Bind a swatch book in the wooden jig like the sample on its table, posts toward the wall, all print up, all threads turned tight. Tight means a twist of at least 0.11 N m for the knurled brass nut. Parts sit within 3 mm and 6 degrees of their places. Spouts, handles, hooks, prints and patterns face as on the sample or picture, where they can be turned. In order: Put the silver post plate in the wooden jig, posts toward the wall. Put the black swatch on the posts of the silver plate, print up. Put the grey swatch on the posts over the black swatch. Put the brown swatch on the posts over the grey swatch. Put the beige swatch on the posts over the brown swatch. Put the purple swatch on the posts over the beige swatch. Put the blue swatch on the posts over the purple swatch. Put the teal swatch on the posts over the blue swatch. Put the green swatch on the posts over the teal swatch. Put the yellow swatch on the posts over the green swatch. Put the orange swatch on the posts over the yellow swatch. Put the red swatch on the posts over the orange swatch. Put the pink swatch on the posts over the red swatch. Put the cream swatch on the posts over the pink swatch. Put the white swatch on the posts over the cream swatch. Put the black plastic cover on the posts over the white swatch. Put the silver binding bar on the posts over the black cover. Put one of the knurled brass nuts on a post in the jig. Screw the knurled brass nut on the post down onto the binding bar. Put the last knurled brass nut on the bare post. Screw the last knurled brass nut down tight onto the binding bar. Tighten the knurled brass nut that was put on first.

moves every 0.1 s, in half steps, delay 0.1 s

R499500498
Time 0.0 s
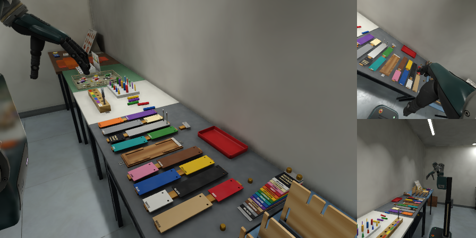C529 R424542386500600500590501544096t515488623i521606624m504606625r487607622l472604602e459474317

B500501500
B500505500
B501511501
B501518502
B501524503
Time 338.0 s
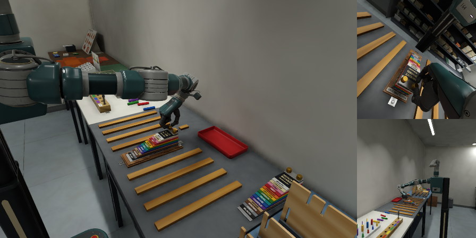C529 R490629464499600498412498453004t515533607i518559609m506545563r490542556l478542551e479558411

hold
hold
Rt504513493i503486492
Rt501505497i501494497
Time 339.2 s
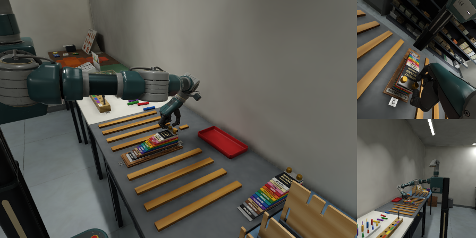C529 R490630464499600498411498455012t516528606i517566608m506544566r490541558l478541553e479559410

Rm500500506r500499505l500499503
Rm500499505r500500503l500500503
Rr500500502l500500502
Rr500500502
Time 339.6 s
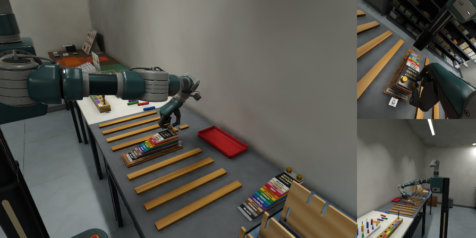C529 R490629464499600498411498455011t517528606i517566608m506543573r490541564l478540557e479559410

hold
R497500499502496499500l501500501
R497500499502466499500r500500501
R494500499500430500500
R493498500498406501500l500499501
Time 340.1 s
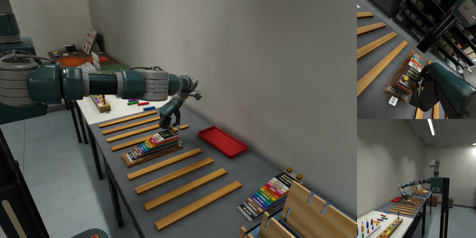C529 R490630464499600499415499448011t517528606i517566608m506543574r490540566l479540559e479558411

R496498501500400500500
R497498499500400500500
R498498497500406500500
R496498498498436501500
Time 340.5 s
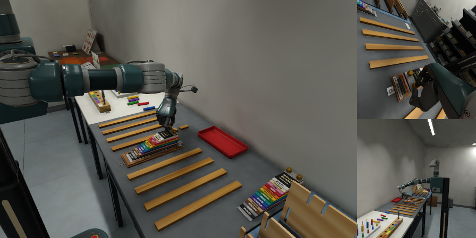C529 R490630464499600498474498403011t517528606i517566608m506543574r490540566l479539560e477555416

R497498499
R498498501500496500500
hold
R496500501
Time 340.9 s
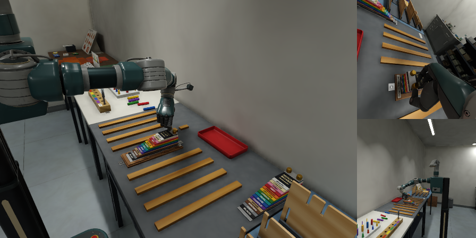C529 R490629464499600498494498400011t517528606i517566608m506543574r490540566l479539560e477553416

Rt500502500i500498500
Rt500505500i500495500
hold
Ri500495500
Ri500495500
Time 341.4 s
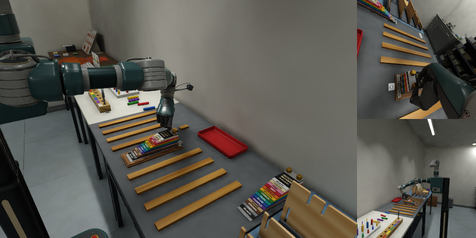C529 R490630464499600498493498400006t517532606i518562608m506543574r490540566l479539560e477553416

Rt500497500i500495500
Rt500499499i500498499
Rt501507496i502493495m500500498r500500498l500501498
Rt502514493i503488491m500500497r500500497l501500497
Rt502516492i503485490m500500497l501501497
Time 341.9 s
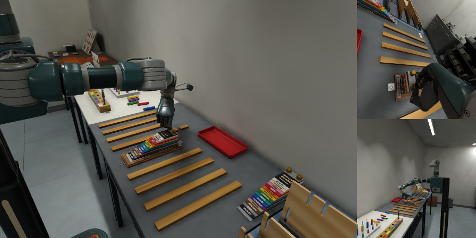C529 R490630464499600498493498400005t517531606i518559608m506543574r490540566l479539560e477553416

Rt501516492i502483490m500500497r500500497l501501497
Rm500500497r500500497
Ri502482489m500500497r500500497l500500498
Rt502516491m500500497r500500497l500500498
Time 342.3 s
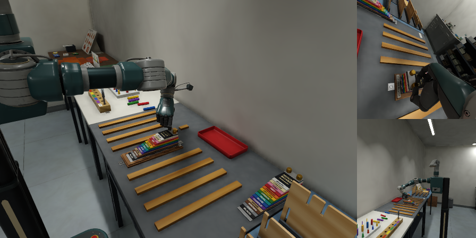C529 R489629464499600498493498400003t518533606i519560609m506543569r490540562l479540555e477553416

hold
Rm500500497r500501497l500501498
hold
R497500499500502500500
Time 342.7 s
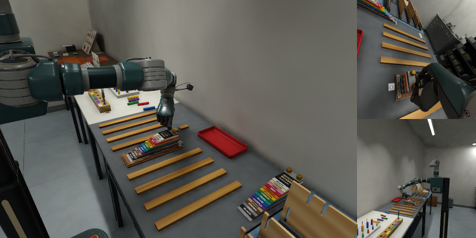C529 R490629464499600498493498400003t517533606i518559609m506543565r490541558l479541553e477553416

R497500499500518500500m500501498r499501498l500501498
R498500501500536500500
R497500502500550500500
R497500502499558498500
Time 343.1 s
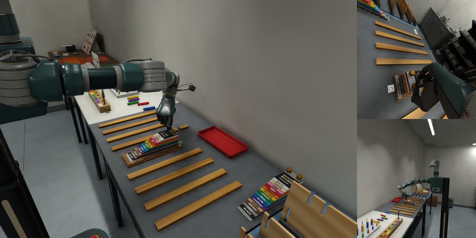C529 R490629464499600499477498403004t515533606i518560609m506544563r490542556l478542551e477554416

R497500502499564498500
R497500502500568500500
R498500501500570500500
R498502501500568500500
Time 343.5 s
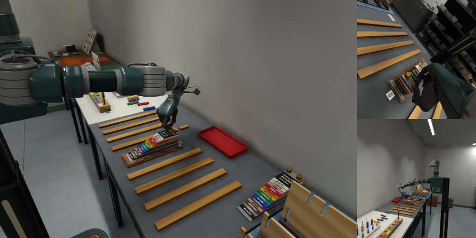C529 R490629464499600498437498422004t514533607i518559609m506544563r490542556l478542551e477557416

R498502501499552498500
R497500502500532500500
R498500501500520500500
R498502501502516499500t508516490i503483489m500501500r500501500
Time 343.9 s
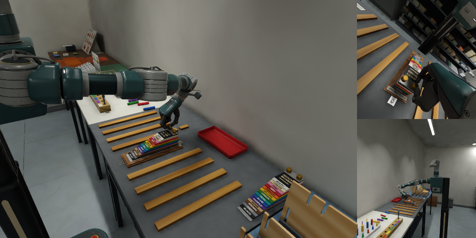C529 R490629464499600498417498444003t513533607i519559609m506544563r490542556l478542551e478559412

R498500501502516499500
R498500501500516500500
R498500501500512500500
hold
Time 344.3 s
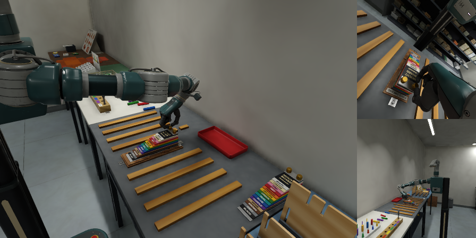C529 R490629464499600498411498455004t513533606i519559609m506545563r490543556l478542551e479560410

hold
Rt507513493i502486492
Rt503505497i500494497
Rt500499500i500501500
hold
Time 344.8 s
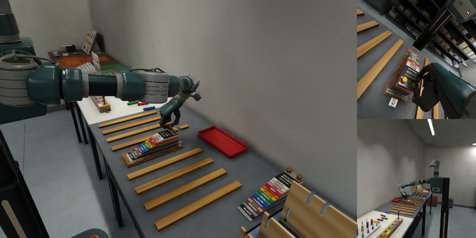C529 R490629464499600498410498456004t513533607i519560609m506545563r490543556l478542551e479560409

Rt500497500i500502500
Rt500497500i500503500
R496500501t500495501i500506500m500500501r500500501l500500501
Rt502497500i499505499m500499505r500500503l500498504
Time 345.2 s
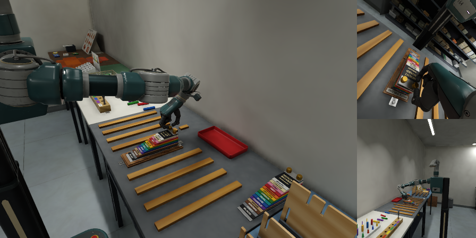C529 R490630465499600499410498456008t514530606i519562609m506545563r490543556l478542551e479560409

Rt503499500i499503499m500500506r500499503l500499503
Ri499500499m500500506r500498507l501498505
R497498499t502500500m500500506l500500503
Rm500499505r500500504l500500503
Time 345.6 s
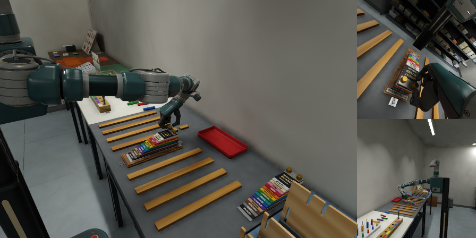C529 R490630465499600499410498456012t516528607i518566608m506545570r490541562l478540555e479560409

Rr500500502l500500502
Rr500500502
Rm500500501
Rl501500501
R496486501
R496472501499498498500
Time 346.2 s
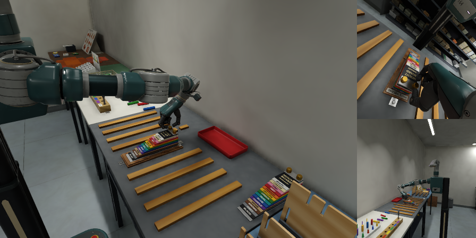C529 R490630464499600498410498456012t517528607i518566608m506544574r490541566l478540558e479560409

R497470499500486500500l500499501
R498478497500472500500
R498486494500464500500
R499490491500462500500
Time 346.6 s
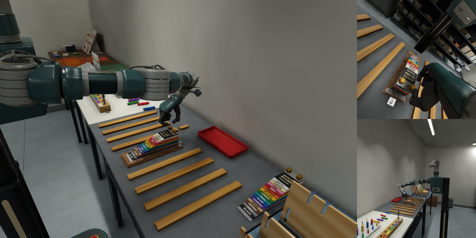C529 R490625464499600498415498448012t517528607i518566608m506544574r490541566l478539559e480557410

R498496487500462500500
R498498487500464500500
R499500488500464500500
R501500490500462500500
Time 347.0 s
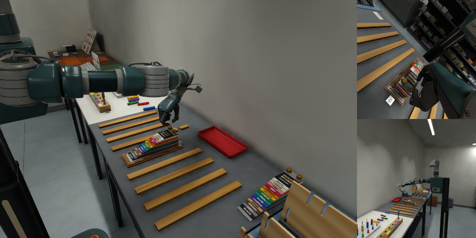C529 R490624462499600499431498427012t517528607i518566608m506544574r490541566l478539559e480555410

R499500491498462501500e497484509
R499498491497464499500e498488504
R499498491499464498500e500488500
R499500488500464500500
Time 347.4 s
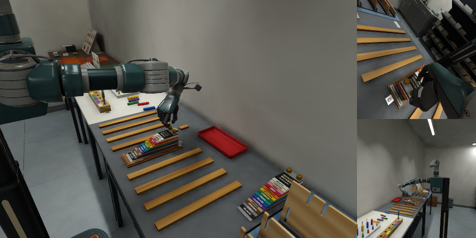C529 R491624460499600498453498412012t517528607i518566608m506544574r490541566l478539559e480552411

R501500487500462500500
R499500488500462500500e502480496
R499498488500464500500e502472496
R500498486500466500500e504476495
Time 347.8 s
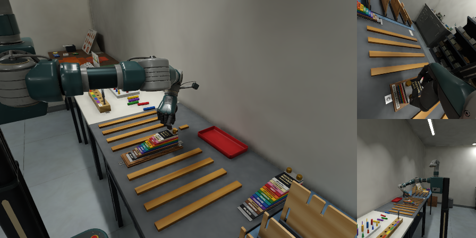C529 R492624457499600498477498403012t517528607i518566608m506544574r490541566l478539559e481549410

R499500488500478500500e503486493
hold
hold
hold
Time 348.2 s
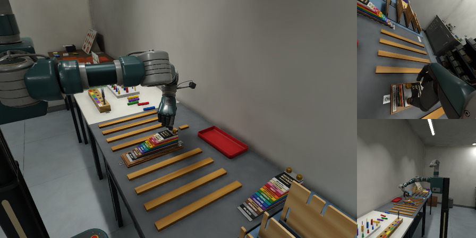C529 R492624455499600498493498400012t517528607i518566608m506544574r490541566l478539559e481545408

hold
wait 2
R506504501
R514508500
R513514498
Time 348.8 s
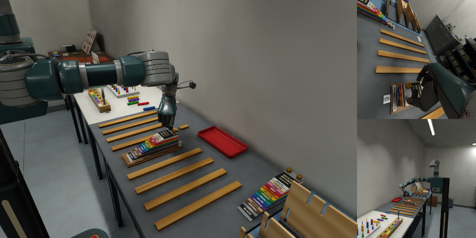C529 R492624455499600498493498400012t517528607i518566608m506544574r490541566l478539559e481546408

R507518500
R498520501
R496518501
R496510501
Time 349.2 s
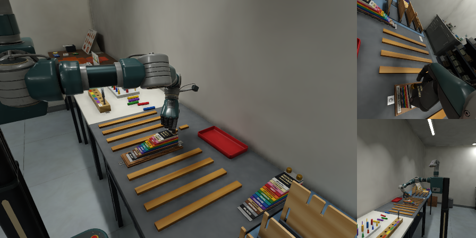C529 R495628455499600498493498400012t517528607i518566608m506544574r490541566l478539559e481548409

R497504499
hold
Rt501503500i500498500
Rt500505500i500495500
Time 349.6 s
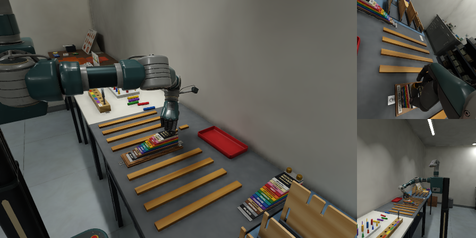C529 R495630455499600498493498400011t517528607i518566608m506544574r490541566l478539559e481549409

hold
Rt500503500i500495500
Rt500499500i500495500
Rt500497499i500495500
